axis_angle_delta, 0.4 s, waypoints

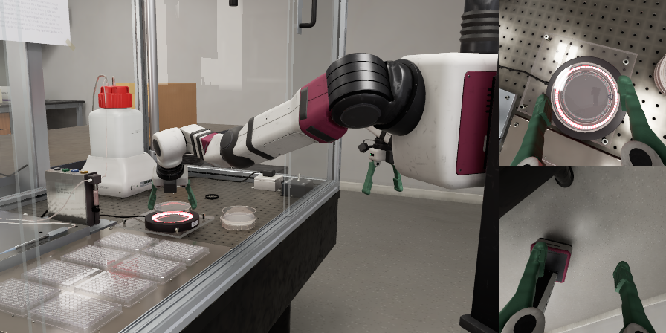R 562 -212 72, 0 0 -100, 0 -100 0, 100. L 655 399 58, 51 -13 -85, -25 -97 0, 98. Camera -552 635 391, 92 -35 -19, -35 -94 1

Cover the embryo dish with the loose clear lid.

right position: 0.0 0.0 0.0
left position: 0.0 0.1 -0.1; rotation: 0.35 -0.19 0.92 0.5; gripper: 6.0
